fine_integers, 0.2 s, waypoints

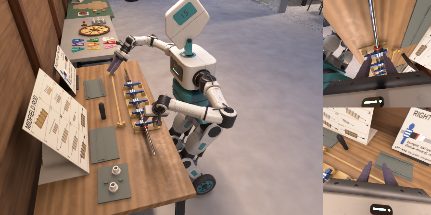R 525 -301 181, 68 18 -71, 26 -97 0, 40. L 407 246 117, 14 -58 -80, 98 -5 21, 43. Base. Camera 682 1307 994, -25 -77 -59, -95 33 -2
52524,-30088,18090,-27884,-3606,-11580,3967,40651,24572,11739,19022,17006,-3909,4278,0,0,0

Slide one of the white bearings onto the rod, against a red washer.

52493,-30044,18121,-27888,-3611,-11584,3967,40620,24622,11736,19013,17001,-3907,4278,-288,1,532
